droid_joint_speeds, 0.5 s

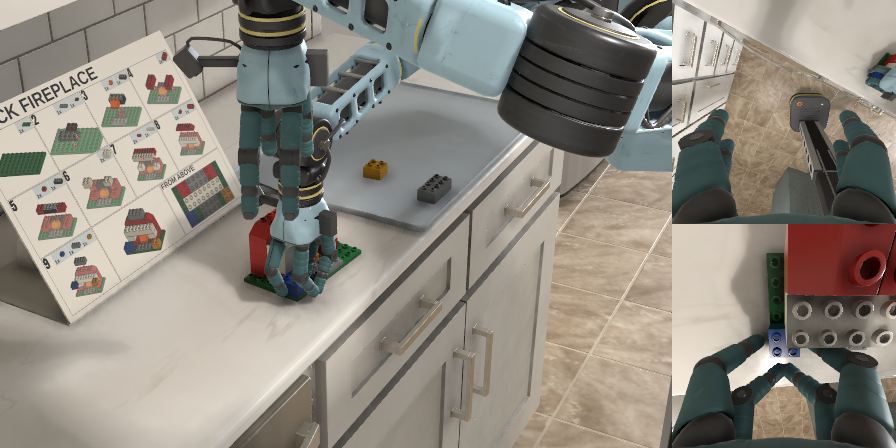R joints 60 17 -84 77 -118 81 1, 474 -45 940, -1 -2 -100, -50 -87 2, 39, tips 18 -28 131, 19 28 131, -19 5 131, -19 -5 131. L joints 124 61 -108 103 108 -99 130, 452 291 1274, 0 0 -100, 0 -100 0, 112, tips 19 66 131, 19 -66 131, -19 -66 131, -19 66 131. Torso joints 873. Base. Camera 315 1206 1726, 8 -87 -48, -100 -8 -1

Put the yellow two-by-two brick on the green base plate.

[0.17, 0.31, 0.13, 0.47, 0.17, 0.28, 0.07, 0.64, 0.000, 0.000, 0.000, 0.000, 0.000, 0.000, 0.000, 0.000, 0.000, 0.000, 0.000, 0.000, 0.00, 0.00, 0.00, 0.00, 0.00, 0.00, 0.00, 0.00, 0.000, 0.000, 0.000, 0.000, 0.000, 0.000, 0.000, 0.000, 0.000, 0.000, 0.000, 0.000, 0.000, 0.000, 0.000, 0.000]
